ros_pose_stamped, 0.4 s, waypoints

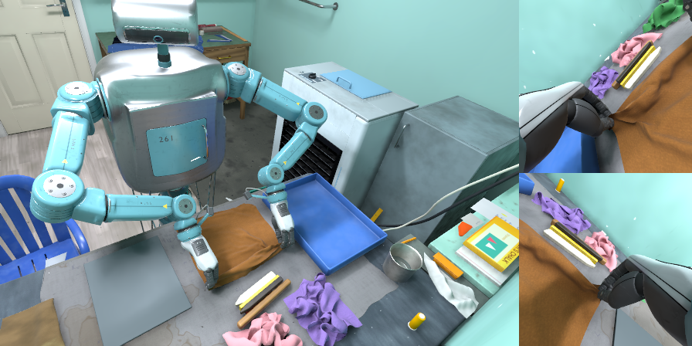R 527 -73 38, 19 1 -98, 98 3 19, 0, tips 15 45 122, 18 56 125, 4 53 124. L 518 183 37, 18 -2 -98, -98 7 -18, 0, tips 15 -43 122, 18 -58 125, 4 -56 124. Base. Camera 945 -253 814, -62 46 -64, 53 84 9
right_pose: {position: {x: 0.5268, y: -0.0731, z: 0.0380}, orientation: {x: 0.693, y: 0.715, z: 0.069, w: 0.064}}
right_gripper: {position: 0.0000}
right_thumb: {thumb_x: 0.0145, thumb_y: 0.0451, thumb_z: 0.1221}
right_index: {index_x: 0.0183, index_y: 0.0559, index_z: 0.1251}
right_middle: {middle_x: 0.0042, middle_y: 0.0531, middle_z: 0.1239}
left_pose: {position: {x: 0.5184, y: 0.1833, z: 0.0374}, orientation: {x: -0.678, y: 0.729, z: -0.068, w: 0.062}}
left_gripper: {position: 0.0000}
left_thumb: {thumb_x: 0.0149, thumb_y: -0.0429, thumb_z: 0.1224}
left_index: {index_x: 0.0181, index_y: -0.0581, index_z: 0.1245}
left_middle: {middle_x: 0.0044, middle_y: -0.0558, middle_z: 0.1243}
base: {forward: 0.0000, left: 0.0000, turn_left: 0.000}

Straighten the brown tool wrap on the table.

right_pose: {position: {x: 0.5242, y: -0.0737, z: 0.0228}, orientation: {x: 0.695, y: 0.717, z: 0.036, w: 0.033}}
right_thumb: {thumb_x: 0.0190, thumb_y: 0.0693, thumb_z: 0.1097}
right_index: {index_x: 0.0200, index_y: 0.0357, index_z: 0.1154}
right_middle: {middle_x: 0.0044, middle_y: 0.0457, middle_z: 0.1201}
left_pose: {position: {x: 0.5167, y: 0.1842, z: 0.0222}, orientation: {x: -0.680, y: 0.732, z: -0.036, w: 0.031}}
left_thumb: {thumb_x: 0.0185, thumb_y: -0.0682, thumb_z: 0.1094}
left_index: {index_x: 0.0196, index_y: -0.0387, index_z: 0.1160}
left_middle: {middle_x: 0.0049, middle_y: -0.0471, middle_z: 0.1196}
base: {forward: -0.0002, left: 0.0000, turn_left: 0.000}
